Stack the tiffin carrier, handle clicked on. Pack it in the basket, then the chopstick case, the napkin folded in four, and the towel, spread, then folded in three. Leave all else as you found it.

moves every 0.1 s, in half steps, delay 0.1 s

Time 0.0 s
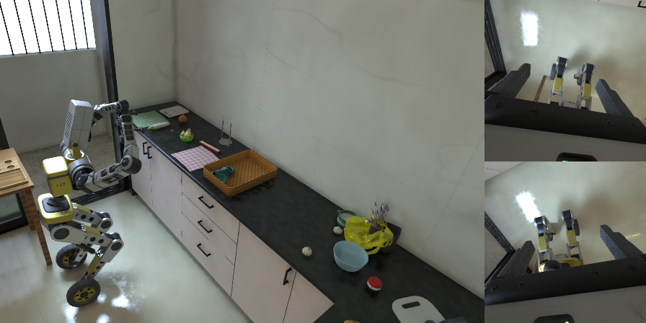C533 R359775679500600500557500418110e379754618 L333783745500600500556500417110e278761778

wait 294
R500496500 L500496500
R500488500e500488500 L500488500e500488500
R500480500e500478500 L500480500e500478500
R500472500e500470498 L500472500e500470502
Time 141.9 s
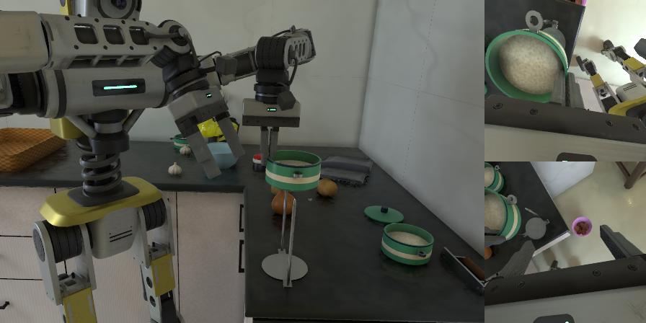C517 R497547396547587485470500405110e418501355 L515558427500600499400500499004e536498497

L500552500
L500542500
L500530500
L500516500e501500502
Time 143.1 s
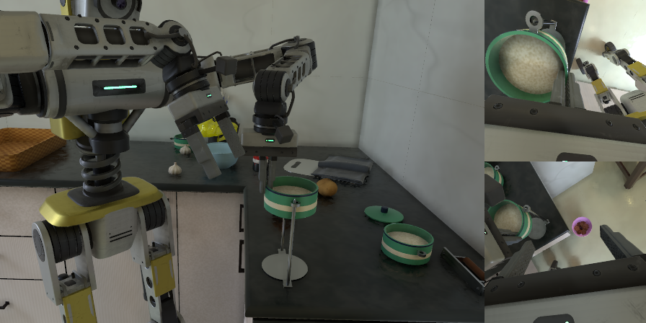C517 R497547396547587485470500405110e418501355 L515572427500600499400500498004e538504495

L500502500
L500502500
hold
L500506500
L500526500
L499552503
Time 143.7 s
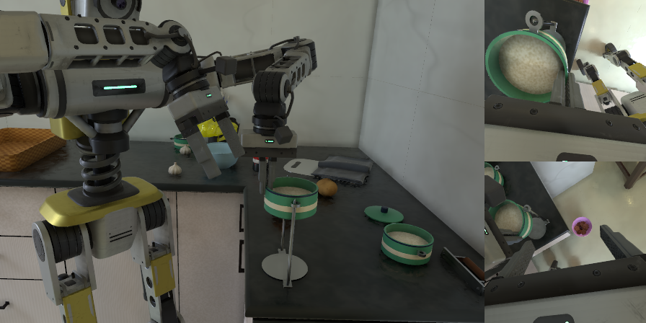C517 R497547396547587485470500405110e418501355 L515572427501600498400501498004e538504495

L499574503
L502582499
L499584498e505534482
L499584498e503530479
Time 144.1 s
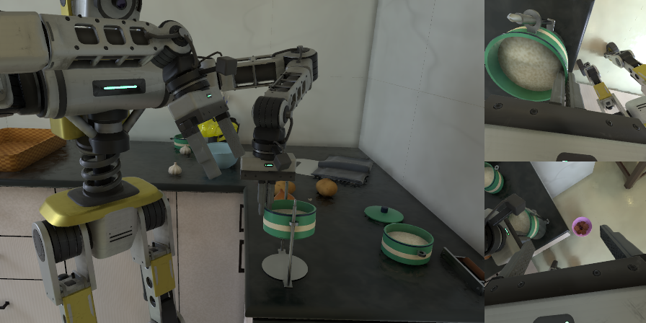C517 R497547396547587485470500405110e418501355 L515587427500600499400500498004e539511493

L500572500e501528480
L500558500
L500540500
L500528500
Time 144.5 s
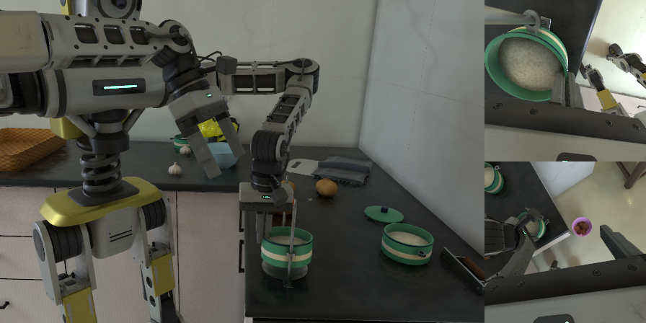C517 R497547396547587485470500405110e418501355 L515603427500600499400500498004e539517489

L500512500
hold
hold
L500498500
L500490500
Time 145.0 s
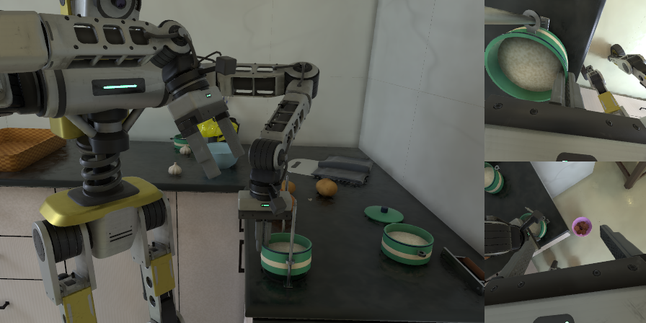C517 R497547396547587485470500405110e418501355 L515606427501600499400501498004e539519487

L500484500500500500500
L499482498
L499488498
hold
